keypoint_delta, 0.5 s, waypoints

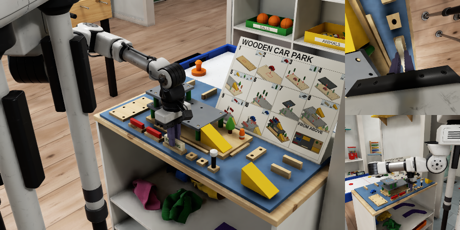R -26 714 1110, -1 100 0, -72 0 -69, 11. Base. Camera 757, -2 49 87, 100 4 0

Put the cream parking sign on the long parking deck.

R509443527492499493507499507
